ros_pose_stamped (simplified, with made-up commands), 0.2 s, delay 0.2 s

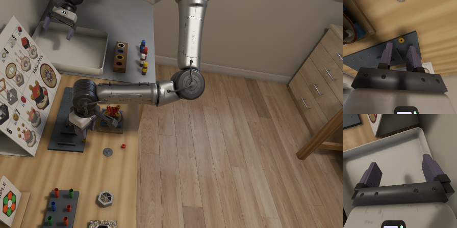R 145 -258 927, 72 12 -68, 33 -92 20, 94. L 459 168 876, -1 0 -100, 100 0 -1, 33. Base. Camera 930 567 1657, -68 -18 -71, -47 85 23
right_pose: {position: {x: 0.1448, y: -0.2578, z: 0.9274}, orientation: {x: 0.896, y: 0.196, z: 0.398, w: 0.022}}
right_gripper: {position: 0.0940}
left_pose: {position: {x: 0.4589, y: 0.1676, z: 0.8760}, orientation: {x: -0.706, y: -0.709, z: 0.002, w: 0.003}}
left_gripper: {position: 0.0331}
base: {forward: 0.0000, left: 0.0000, turn_left: 0.000}

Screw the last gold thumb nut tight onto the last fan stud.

right_pose: {position: {x: 0.1448, y: -0.2573, z: 0.9271}, orientation: {x: 0.896, y: 0.196, z: 0.398, w: 0.022}}
left_pose: {position: {x: 0.4638, y: 0.1672, z: 0.8580}, orientation: {x: -0.700, y: -0.714, z: 0.001, w: -0.001}}
base: {forward: -0.0001, left: -0.0001, turn_left: 0.000}
